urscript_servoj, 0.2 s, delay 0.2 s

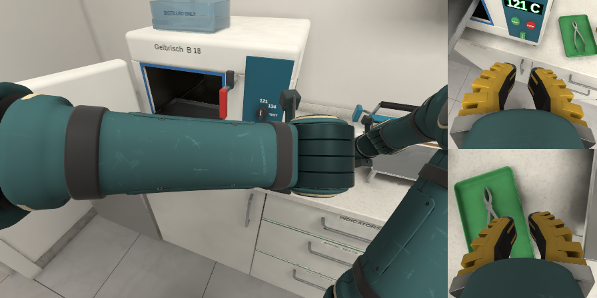R joints 8 6 -49 111 35 19 120, 388 -614 85, 52 -29 -80, -50 -87 -1, 19. L joints -31 33 56 108 100 -69 79, 325 -247 262, 68 -34 -65, -54 -83 -14, 19. Torso joints 25. Camera 88 -35 524, 71 -32 -63, -41 -91 0
servoj([0.1440, 0.1058, -0.8491, 1.9389, 0.6171, 0.3269, 2.0979]) # right
rq_move(201) # right
servoj([-0.5347, 0.5755, 0.9764, 1.8787, 1.7478, -1.1972, 1.3791]) # left
rq_move(200) # left
set_torso([0.025])

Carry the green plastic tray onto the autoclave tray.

servoj([0.3448, 0.2297, -0.6804, 1.9072, 0.9490, 0.3092, 1.7924]) # right
rq_move(206) # right
servoj([-0.5341, 0.5748, 0.9768, 1.8794, 1.7479, -1.1963, 1.3794]) # left
rq_move(205) # left
